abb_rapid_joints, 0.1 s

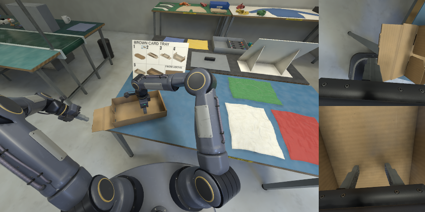R joints -14 59 24 74 -42 68 -46, 520 33 15, 0 0 -100, 99 13 0, 58. L joints 22 35 -16 81 19 68 -37, 472 390 25, 7 -46 -88, 11 -88 47, 0. Torso joints 398. Base. Camera 47 -8 625, 62 -8 -78, -13 -99 0
T_ROB_R: MoveAbsJ [-14.1,58.9,24.4,74.0,-42.1,67.6,-45.7], vmax, fine, tool0;
T_ROB_R: g_MoveTo 57.9;
T_ROB_L: MoveAbsJ [22.5,34.5,-15.9,81.0,18.9,67.9,-36.6], vmax, fine, tool0;
T_ROB_L: g_MoveTo 0.0;
Set_torso [397.9];
Set_base [0.0,0.0,0.0];

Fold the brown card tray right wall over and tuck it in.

T_ROB_R: MoveAbsJ [-14.0,59.4,24.2,74.4,-42.3,66.8,-45.5], vmax, fine, tool0;
T_ROB_R: g_MoveTo 60.6;
T_ROB_L: MoveAbsJ [22.5,34.4,-15.9,81.0,18.8,68.0,-36.5], vmax, fine, tool0;
T_ROB_L: g_MoveTo 0.3;
